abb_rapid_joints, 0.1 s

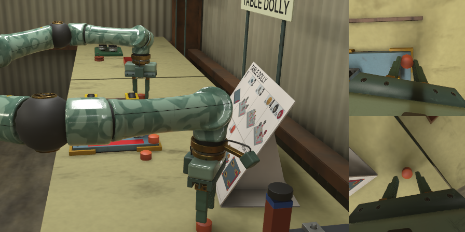R joints 110 39 -98 54 -118 107 12, 663 -365 48, -1 0 -100, -51 -86 0, 45. L joints 115 51 -102 68 131 -106 -54, 619 410 62, 0 0 -100, 97 -26 0, 31. Torso joints 190. Base. Camera 462 -1062 495, 18 93 -33, 98 -18 2
T_ROB_R: MoveAbsJ [110.4,38.5,-98.3,54.1,-117.5,106.9,11.5], vmax, fine, tool0;
T_ROB_R: g_MoveTo 45.2;
T_ROB_L: MoveAbsJ [115.4,50.6,-102.4,68.2,131.3,-106.4,-54.3], vmax, fine, tool0;
T_ROB_L: g_MoveTo 30.6;
Set_torso [189.9];
Set_base [0.0,0.0,0.0];

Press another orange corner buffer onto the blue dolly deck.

T_ROB_R: MoveAbsJ [110.5,38.7,-98.3,54.5,-117.6,106.8,11.8], vmax, fine, tool0;
T_ROB_L: g_MoveTo 0.3;
Set_base [0.1,-0.1,0.0];
